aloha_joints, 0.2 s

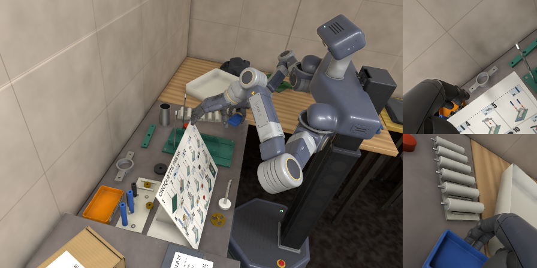R joints 74 81 -127 133 18 -76 104, 351 -264 842, 0 1 -100, 91 -42 0, 53, tips 15 12 124, 24 80 125, 6 80 126, -10 41 58, -22 41 53. L joints 63 101 -53 112 85 -96 49, 437 228 1142, 0 0 -100, -100 0 0, 96, tips 15 12 123, 21 -106 124, 4 -106 125, -13 -107 122, -28 -104 102. Torso joints 553. Base. Camera 343 1035 1744, 12 -77 -63, -97 -23 10
[1.107, 1.755, -0.933, 1.960, 1.484, -1.676, 0.864, 1.00, 0.015, 0.012, 0.123, 0.021, -0.106, 0.124, 0.004, -0.106, 0.125, -0.013, -0.107, 0.122, -0.028, -0.104, 0.102, 1.300, 1.413, -2.220, 2.320, 0.313, -1.322, 1.814, 0.55, 0.015, 0.012, 0.124, 0.024, 0.080, 0.125, 0.006, 0.080, 0.126, -0.010, 0.041, 0.058, -0.022, 0.041, 0.053, 0.553, 0.000, 0.000, 0.000]

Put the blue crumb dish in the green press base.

[1.106, 1.755, -0.933, 1.957, 1.485, -1.677, 0.861, 1.00, 0.015, 0.012, 0.123, 0.021, -0.106, 0.124, 0.004, -0.106, 0.125, -0.013, -0.107, 0.122, -0.028, -0.104, 0.102, 1.192, 1.420, -2.106, 2.332, 0.423, -1.407, 1.803, 0.40, 0.016, 0.027, 0.122, 0.023, 0.073, 0.125, 0.006, 0.071, 0.124, -0.010, 0.042, 0.056, -0.021, 0.042, 0.051, 0.552, 0.000, 0.000, 0.000]
